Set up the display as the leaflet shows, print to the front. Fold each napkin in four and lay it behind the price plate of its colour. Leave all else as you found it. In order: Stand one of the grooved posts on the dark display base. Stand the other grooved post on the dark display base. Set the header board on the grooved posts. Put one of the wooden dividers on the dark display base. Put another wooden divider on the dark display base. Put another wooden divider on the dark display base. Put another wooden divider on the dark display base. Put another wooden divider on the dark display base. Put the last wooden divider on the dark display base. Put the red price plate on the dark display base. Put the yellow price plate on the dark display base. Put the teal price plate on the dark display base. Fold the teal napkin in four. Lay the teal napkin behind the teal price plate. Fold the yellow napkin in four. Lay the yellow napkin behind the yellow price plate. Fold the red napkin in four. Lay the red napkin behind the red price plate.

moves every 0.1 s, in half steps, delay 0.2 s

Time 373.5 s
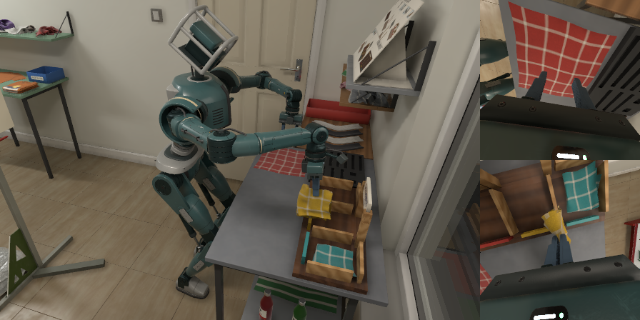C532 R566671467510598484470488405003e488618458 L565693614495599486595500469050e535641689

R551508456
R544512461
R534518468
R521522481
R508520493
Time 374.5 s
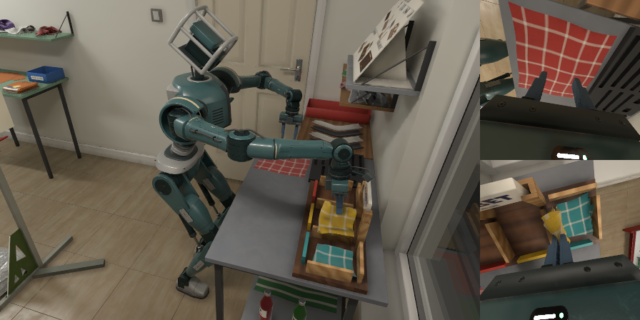C532 R582677452510598484470488406003e502622469 L565693614495599486595500469050e535641689

hold
hold
hold
hold
hold
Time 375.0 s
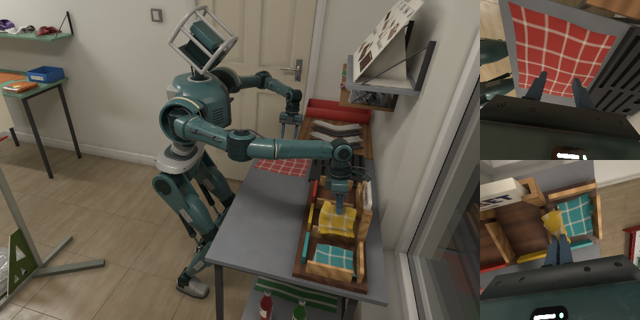C532 R582677452510598484470488406003e502622469 L565693614495599486595500469050e535641689

hold
hold
R499504503499500498500
R499510503
R499518504497500499500
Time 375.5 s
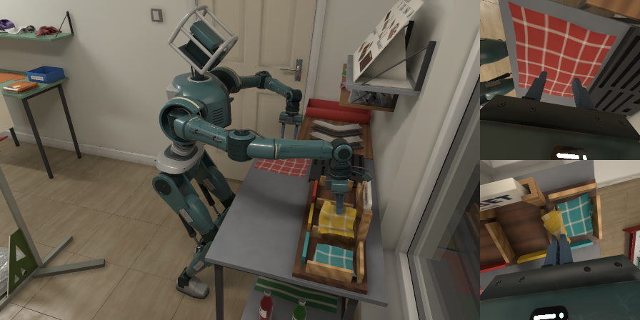C532 R582677452510598484470488406003e502622469 L565693614495599486595500469050e535641689

R502524508497500499500
R504526513497500497500
R506524517
R505522522497500499500
R508520525496500499500
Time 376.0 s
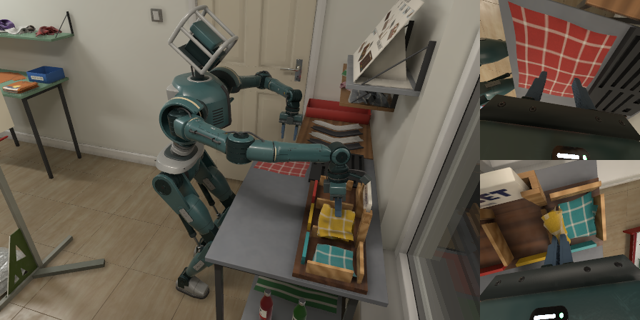C532 R582682454512598482470486406003e501624467 L565693614495599486595500469050e535641689

R509516527492500501500
R509514527490500501500
R509512527490500501500
R509512527488500502500
R506512525488500502500
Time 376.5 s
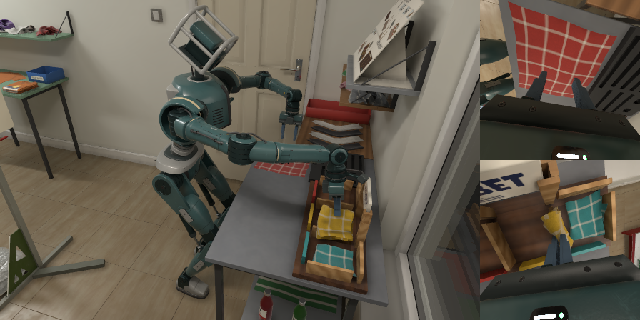C532 R584686460512597477470481407003e503626469 L565693614495599486595500469050e535641689

R507514527488500502500
R508514525488500502500
R508514525489500504500
R507514523489500504500
R508516525489500504500
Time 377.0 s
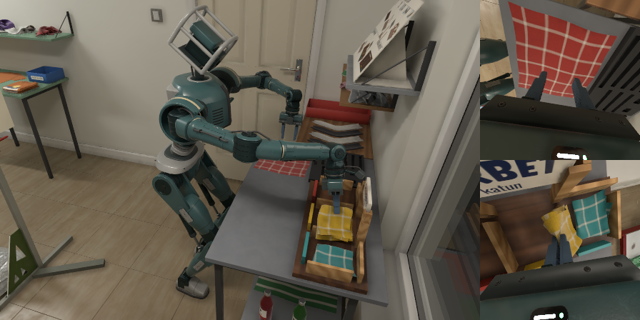C532 R586690467511594467470471409003e507626474 L565693614495599486595500469050e535641689

R507518523490500503500
R507522521490500503500
R506524519492500502500
R506524519492500502500
R506524517494500502500
